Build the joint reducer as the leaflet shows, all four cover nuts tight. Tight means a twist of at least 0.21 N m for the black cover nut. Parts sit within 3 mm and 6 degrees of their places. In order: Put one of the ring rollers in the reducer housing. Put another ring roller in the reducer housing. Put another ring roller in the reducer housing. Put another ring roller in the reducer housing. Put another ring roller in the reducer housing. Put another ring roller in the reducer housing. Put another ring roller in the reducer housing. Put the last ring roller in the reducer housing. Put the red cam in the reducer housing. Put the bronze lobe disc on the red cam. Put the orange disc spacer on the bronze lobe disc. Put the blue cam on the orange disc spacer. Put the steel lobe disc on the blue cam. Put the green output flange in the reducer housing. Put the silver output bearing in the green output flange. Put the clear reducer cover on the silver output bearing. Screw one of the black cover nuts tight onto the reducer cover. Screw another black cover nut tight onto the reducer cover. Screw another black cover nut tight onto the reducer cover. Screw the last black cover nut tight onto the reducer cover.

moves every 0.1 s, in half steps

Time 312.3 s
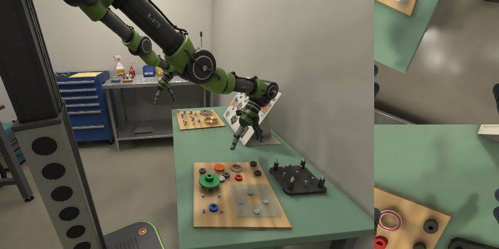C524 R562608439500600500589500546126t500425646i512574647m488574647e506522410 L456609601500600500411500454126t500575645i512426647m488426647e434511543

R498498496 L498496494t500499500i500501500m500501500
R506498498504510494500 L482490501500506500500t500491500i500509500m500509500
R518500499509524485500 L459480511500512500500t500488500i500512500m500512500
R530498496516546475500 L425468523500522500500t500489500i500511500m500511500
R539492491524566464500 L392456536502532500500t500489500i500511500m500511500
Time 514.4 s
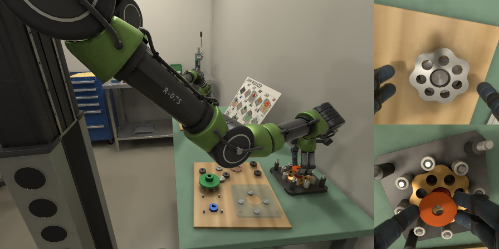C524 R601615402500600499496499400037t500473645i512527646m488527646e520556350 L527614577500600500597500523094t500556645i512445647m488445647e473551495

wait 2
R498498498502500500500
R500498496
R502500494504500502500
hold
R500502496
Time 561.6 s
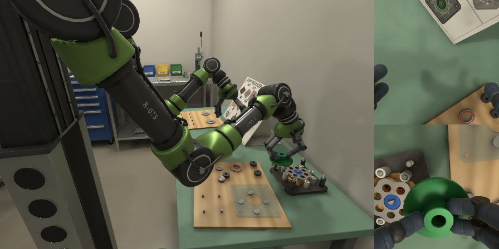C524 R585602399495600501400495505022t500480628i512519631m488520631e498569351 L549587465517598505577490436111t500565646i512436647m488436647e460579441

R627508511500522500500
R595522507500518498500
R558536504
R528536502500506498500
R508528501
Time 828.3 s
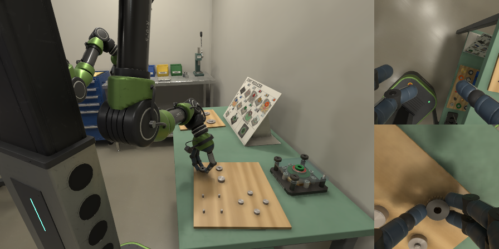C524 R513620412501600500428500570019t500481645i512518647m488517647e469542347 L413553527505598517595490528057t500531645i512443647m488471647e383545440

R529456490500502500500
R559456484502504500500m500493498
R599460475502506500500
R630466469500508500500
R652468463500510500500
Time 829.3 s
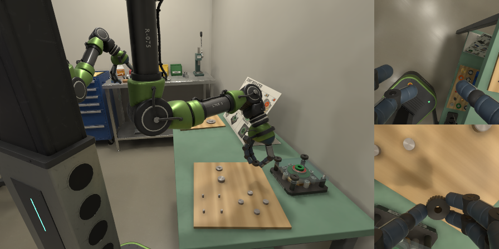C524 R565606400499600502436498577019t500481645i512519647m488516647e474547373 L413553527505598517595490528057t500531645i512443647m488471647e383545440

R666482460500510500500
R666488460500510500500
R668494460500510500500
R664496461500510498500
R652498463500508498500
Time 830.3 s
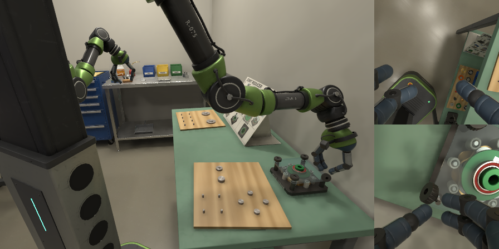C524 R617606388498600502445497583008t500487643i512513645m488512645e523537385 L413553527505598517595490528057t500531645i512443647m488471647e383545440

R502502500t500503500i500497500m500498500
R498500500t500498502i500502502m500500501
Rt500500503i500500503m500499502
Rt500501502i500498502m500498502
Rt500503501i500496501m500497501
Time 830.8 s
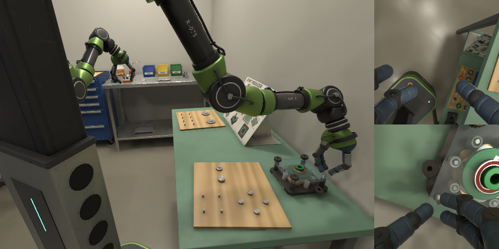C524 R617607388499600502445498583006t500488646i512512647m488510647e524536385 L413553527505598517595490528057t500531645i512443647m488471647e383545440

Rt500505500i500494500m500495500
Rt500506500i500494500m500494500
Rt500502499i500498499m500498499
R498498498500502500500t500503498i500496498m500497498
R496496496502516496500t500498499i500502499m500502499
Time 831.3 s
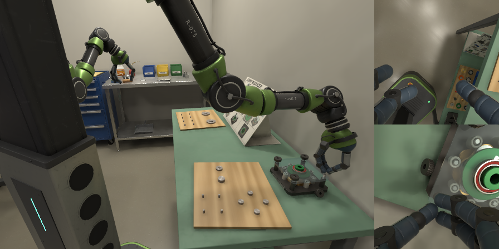C524 R617607388499600502446498584000t500493645i512506646m488505646e524536385 L413553527505598517595490528057t500531645i512443647m488471647e383545440

R492494497501536492500t500488501i500512501m500512501
R488492495505562488500t500480501i500520501m500520501
R485490493509586485500t500482501i500518501m500519501
R485490489513600483500t500489500i500512500
R487490487515608485500m500506500
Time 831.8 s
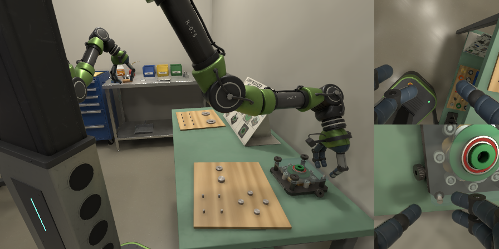C524 R615605387511599506495495600035t500473646i512526647m488526647e524536385 L413553527505598517595490528057t500531645i512443647m488471647e383545440

R487492487517608487500
R487492489521608488500
R487492489525608488500
R487492489527606488500
R487494487531604488500
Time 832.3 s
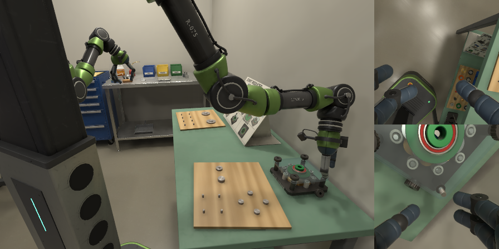C524 R613604385526596508565476572038t500472646i512527647m488527647e525536382 L413553527505598517595490528057t500531645i512443647m488471647e383545440

R487494487537602485500
R487494487539602487500
R487494489541602491500
R489494489544602499500
R491498489545600507500
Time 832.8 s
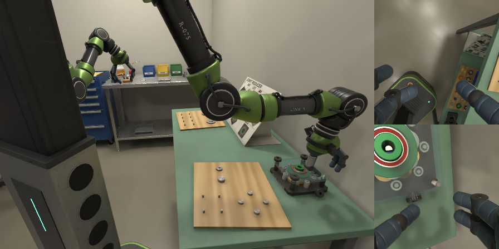C524 R611603383539591510592460500038t500472646i512527647m488527647e520539377 L413553527505598517595490528057t500531645i512443647m488471647e383545440

R493500488543600517500
R495502490542598525500
R497502490540598529500
R497502490536598534500
R497502488534600532500
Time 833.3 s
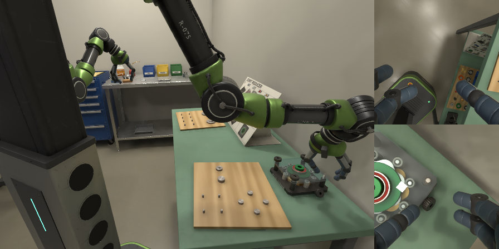C524 R611604381529595511570486430038t500472646i512527647m488527647e521538372 L413553527505598517595490528057t500531645i512443647m488471647e383545440

R497502490532602530500
R497502490530604530500
R497502490528604530500
R497502490524604530500
R499502490520604533500
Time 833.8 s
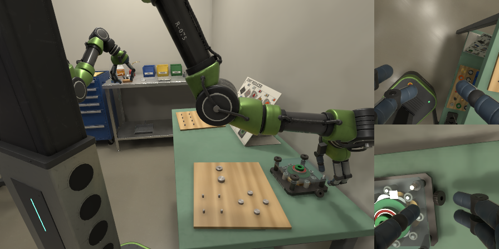C524 R611605379516598513502512401038t500472646i512527647m488527647e519539369 L413553527505598517595490528057t500531645i512443647m488471647e383545440

R499504492516606535500
R500504494514606535500
R502504494511606537500
R501506492507604538500
R503512492501604540500
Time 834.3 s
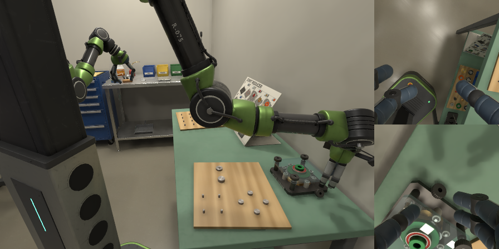C524 R611607377499599515430510430038t500472646i512527647m488527647e515540370 L413553527505598517595490528057t500531645i512443647m488471647e383545440

R503516492499602538500
R504524494496578530500
R500530498497548516500
R498526498
hold
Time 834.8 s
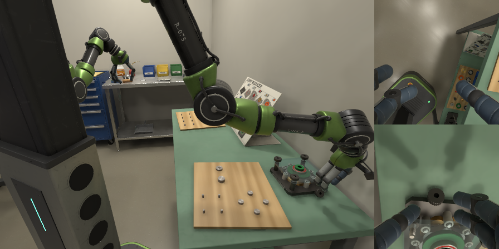C524 R611612376489598516406495466038t500472646i512527647m488527647e517540372 L413553527505598517595490528057t500531645i512443647m488471647e383545440

hold
R498498500500500500500
R498498500
hold
R498502500
R496510500504500500500
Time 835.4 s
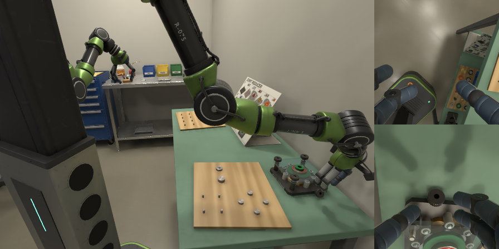C524 R612613376489598516406495466038t500472646i512527647m488527647e517540372 L413553527505598517595490528057t500531645i512443647m488471647e383545440

R496522502
R494532504
R494538504
R492538507
R492534505
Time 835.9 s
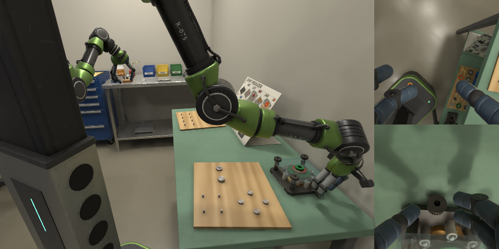C524 R611619378489598518406495466038t500472646i512527647m488527647e518539372 L413553527505598517595490528057t500531645i512443647m488471647e383545440

R492526505
R494518502
R496512502
R496508502
R498506500
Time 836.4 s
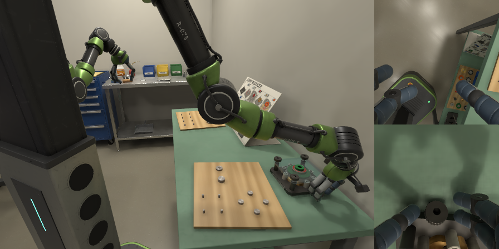C524 R610624378489598518406495466038t500472646i512527647m488527647e519539372 L413553527505598517595490528057t500531645i512443647m488471647e383545440

R498502500
hold
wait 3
R496496498
hold
hold
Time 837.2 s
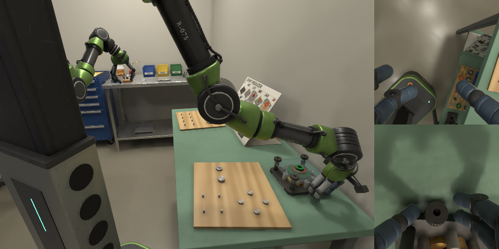C524 R610624378489598518406495466038t500472646i512527647m488527647e519539372 L413553527505598517595490528057t500531645i512443647m488471647e383545440

hold
R496498500t500507500m500493501
hold
Rm500492500
Rm500492499
hold
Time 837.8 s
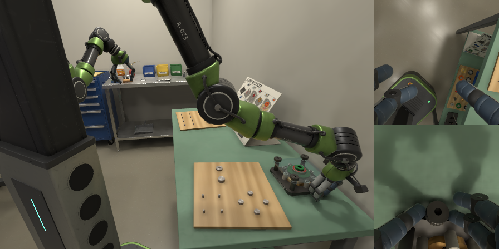C524 R610624379489598518406495466028t500478646i512527647m488520648e519539372 L413553527505598517595490528057t500531645i512443647m488471647e383545440

Rt500502500m500491498
Rm500490497
Rt500504499m500489497
Rt500506498m500489496
Rt500508498m500488496
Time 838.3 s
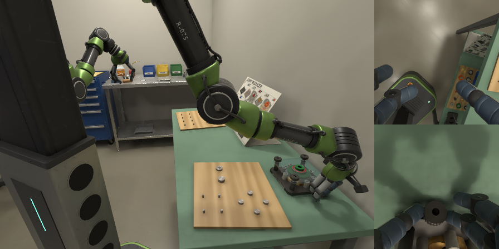C524 R610624379489598518406495466027t500478646i512527647m488516647e519539372 L413553527505598517595490528057t500531645i512443647m488471647e383545440

Rt500509497
hold
hold
R498494494
R499488490
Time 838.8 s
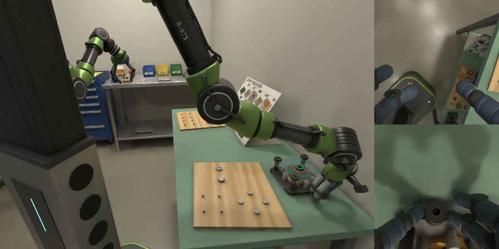C524 R610624378489598518406495466026t500479646i512527647m488516647e519539372 L413553527505598517595490528057t500531645i512443647m488471647e383545440

R501480480
R500472474500498498500
R500474474498490494500
R498478476493478486500
R496482478484462477500
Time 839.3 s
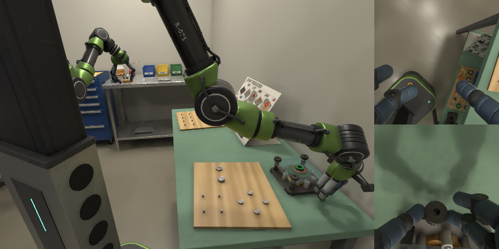C524 R610620374491598516408498461026t500479646i512527647m488517647e517540371 L413553527505598517595490528057t500531645i512443647m488471647e383545440

R494482478480450467500
R495482480477444463500
R495482480475440462500
R495484480475440460500
R495486482475440460500
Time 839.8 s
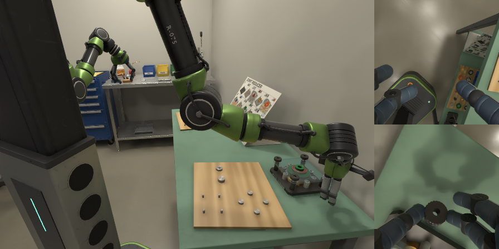C524 R610617370513599500431509428026t500479646i512527647m488517647e508543371 L413553527505598517595490528057t500531645i512443647m488471647e383545440

R493488484475440460500
R493490486475440460500
R493492488475438460500
R493492490475438460500
R493494492475438460500
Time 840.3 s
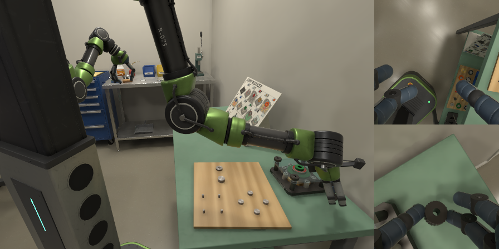C524 R610615367543590495472508404026t500479646i512527647m488517647e499545372 L413553527505598517595490528057t500531645i512443647m488471647e383545440

R493494492475440460500
R494496494475440460500
R494498494475440460500
R494498496475440460500
R494500496475440462500
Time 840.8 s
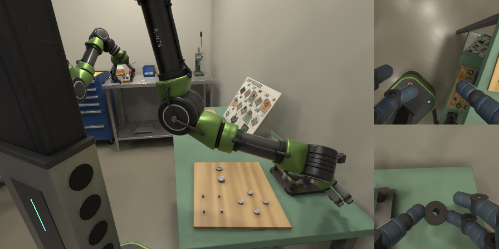C524 R609614366568573504516491402026t500479646i512527647m488517647e496546371 L413553527505598517595490528057t500531645i512443647m488471647e383545440

R494500498480448467500
R496502496484460475500
R496516498491476485500
R498532498
R498542500498496498500
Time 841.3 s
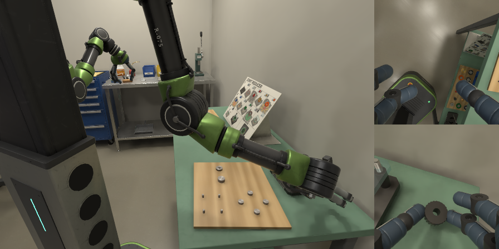C524 R609616366577562517538477411026t500479646i512527647m488517647e498545370 L413553527505598517595490528057t500531645i512443647m488471647e383545440

R498540500
R498532498
R498522498
R498512498
hold
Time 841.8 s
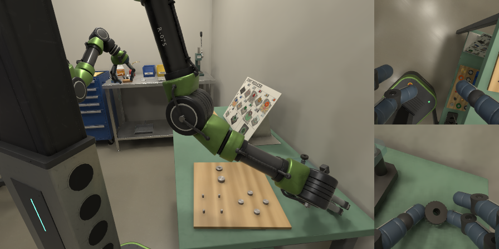C524 R609623366576562517539476411026t500479646i512527647m488517647e502544368 L413553527505598517595490528057t500531645i512443647m488471647e383545440

hold
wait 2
R498502500
R498504500
R498504498500500498500
R498504498
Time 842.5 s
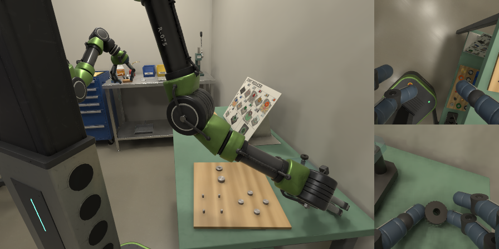C524 R609624366577562517539476411026t500479646i512527647m488517647e502544368 L413553527505598517595490528057t500531645i512443647m488471647e383545440

hold
R498502498
hold
R498502498
hold
Rt500501500m500497499
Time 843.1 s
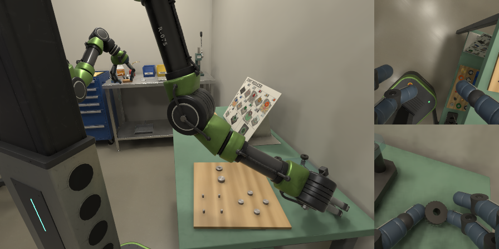C524 R609625366577562517539476411026t500479646i512527647m488517647e503544368 L413553527505598517595490528057t500531645i512443647m488471647e383545440

R498498498m500496498
Rt500502500m500494497
Rt500503500m500491497
Rt500504499m500489496
Rt500506498m500489496
